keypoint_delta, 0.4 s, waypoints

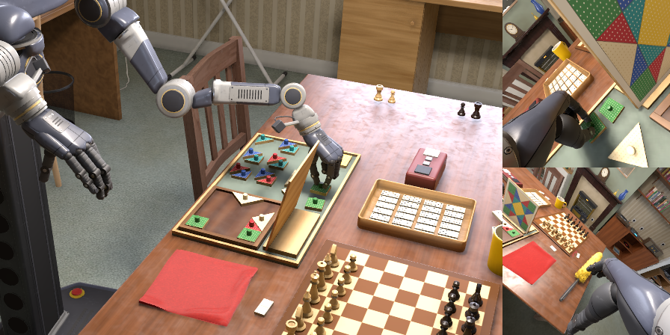R -294 662 1069, 0 100 0, 97 0 -25, 96, tips 15 -12 123, 21 106 124, 4 106 125, -13 107 122, -28 104 102. L 202 976 1589, 0 100 0, -79 0 61, 2, tips 15 -33 124, 16 -56 126, 6 -44 70, -10 -40 62, -21 -39 56. Base. Camera 1024, 1 51 86, 100 -2 0

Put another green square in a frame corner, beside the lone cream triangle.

R500500500 L444477494503500497496500502t501494498i501506498m500500496r500500497l500499497 B500500500
